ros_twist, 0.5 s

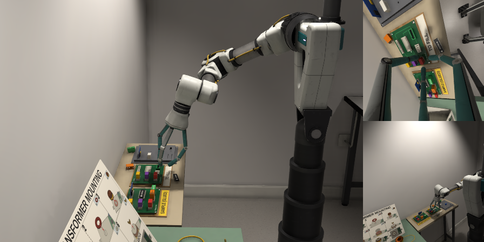R 510 -39 877, 30 2 -95, -60 78 -18, 34, tips 0 -24 199, 20 12 200, -20 12 199. Base. Camera 401 1415 1537, 3 -94 -33, -100 -3 0

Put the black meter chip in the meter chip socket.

twist: {linear: {x: -0.061, y: -0.019, z: -0.033}, angular: {x: -0.26, y: 0.26, z: 1.24}}
gripper: {position: 0.034}
thumb: {thumb_x: 0.000, thumb_y: 0.000, thumb_z: 0.000}
index: {index_x: 0.000, index_y: 0.000, index_z: 0.000}
middle: {middle_x: 0.000, middle_y: 0.000, middle_z: 0.000}
cmd_vel: {linear: {x: 0.000, y: 0.000}, angular: {z: 0.000}}
